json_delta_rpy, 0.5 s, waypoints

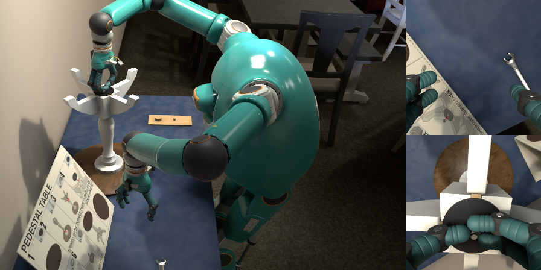R 497 -89 351, 2 -1 -100, 54 84 0, 2, tips 0 -12 129, 12 3 128, -12 12 132. L 361 302 172, 0 0 -100, -80 60 0, 82, tips 0 50 145, 12 -49 147, -12 -49 147. Base. Camera 277 1202 1059, -8 -82 -56, -100 5 7

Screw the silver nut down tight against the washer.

{"right": {"position": {"x": 5.2, "y": 2.3, "z": -0.9}, "rotation": {"roll": 1.2, "pitch": -0.4, "yaw": -63.1}, "grip": 0.00, "thumb": {"thumb_x": 0.0, "thumb_y": 6.3, "thumb_z": -4.0}, "index": {"index_x": 0.0, "index_y": 1.0, "index_z": 0.0}, "middle": {"middle_x": 0.0, "middle_y": -10.5, "middle_z": -5.6}}, "left": {"position": {"x": 0.6, "y": 0.3, "z": 1.0}, "rotation": {"roll": -0.1, "pitch": -0.3, "yaw": 0.2}, "thumb": {"thumb_x": 0.0, "thumb_y": -0.3, "thumb_z": 0.0}, "index": {"index_x": 0.0, "index_y": -0.5, "index_z": 0.0}, "middle": {"middle_x": 0.0, "middle_y": -0.2, "middle_z": 0.0}}, "base": {"forward": -0.6, "left": 0.0, "turn_left": 0.0}}
